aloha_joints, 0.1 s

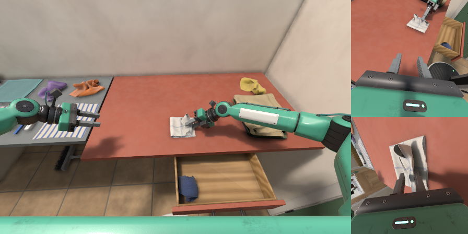R joints 70 42 -94 94 109 -35 35, 602 -74 851, 9 72 -68, 0 -69 -73, 24. L joints 82 85 -98 113 135 -40 -68, 519 332 993, 32 -76 -57, -92 -39 0, 41. Torso joints 655. Base. Head 0 48. Camera 134 1 1444, 67 0 -75, 0 -100 0
[1.438, 1.476, -1.707, 1.970, 2.355, -0.697, -1.193, 0.37, 1.216, 0.734, -1.646, 1.639, 1.900, -0.618, 0.603, 0.22, 0.655, 0.000, 0.000, 0.000, -0.001, 0.839]

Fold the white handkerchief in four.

[1.437, 1.476, -1.708, 1.970, 2.355, -0.696, -1.195, 0.37, 1.235, 0.756, -1.651, 1.658, 1.915, -0.626, 0.599, 0.22, 0.656, 0.000, 0.000, 0.000, -0.003, 0.839]
